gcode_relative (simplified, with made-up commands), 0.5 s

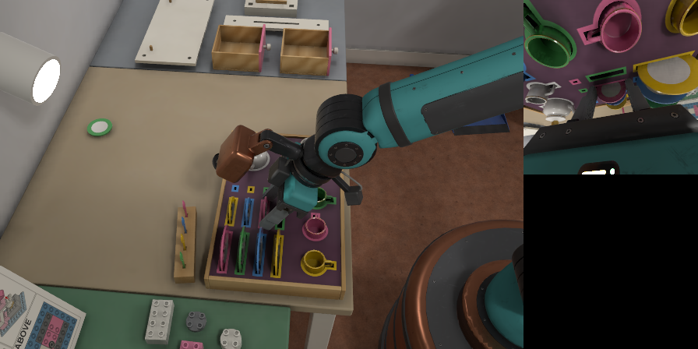R 611 12 48, 48 2 -88, -3 100 0, 51. Camera 560 504 731, 8 -64 -77, -99 -12 0

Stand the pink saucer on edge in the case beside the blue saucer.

G91 G1 X2.0 Y0.1 Z-1.9 A-0.3 B13.5 C0.0 S44.9
